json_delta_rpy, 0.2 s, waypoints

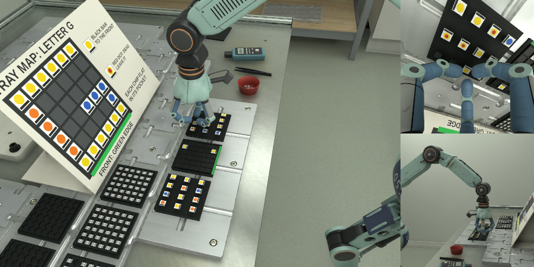R 543 -196 21, 0 -1 -100, 27 96 -1, 16, tips 0 -16 132, 14 8 133, -14 8 132. Base. Camera 508 445 606, 3 -71 -70, -100 1 -5

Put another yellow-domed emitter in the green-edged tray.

{"arm": {"position": {"x": 0.0, "y": 0.0, "z": -5.0}, "thumb": {"thumb_x": 0.0, "thumb_y": 0.0, "thumb_z": -0.1}, "index": {"index_x": 0.3, "index_y": 0.2, "index_z": 0.4}, "middle": {"middle_x": -0.1, "middle_y": 0.0, "middle_z": -0.1}}}
